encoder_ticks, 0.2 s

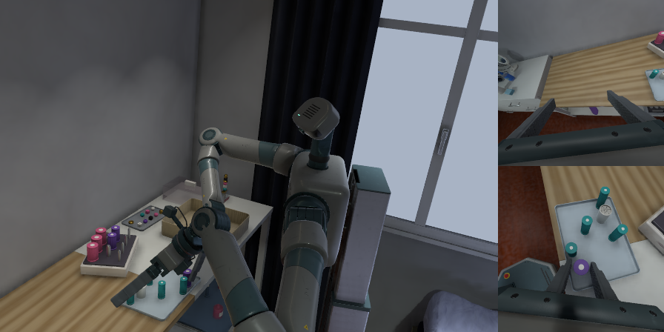R joints 91 26 -127 131 38 -52 -108, 459 -34 51, 25 33 -91, 80 -60 0, 45. L joints -6 76 39 141 -109 94 29, 469 491 370, 67 11 -73, -8 -97 -22, 128. Torso joints 734. Base. Camera 139 1345 1059, 9 -93 -36, -99 -14 10
3078,2347,604,3535,2479,1455,822,45,1976,2910,2486,3655,803,3121,2377,128,734,0,0,2048

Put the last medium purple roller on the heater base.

3080,2347,604,3534,2482,1456,820,5,1975,2910,2486,3655,803,3121,2377,128,734,0,0,2048
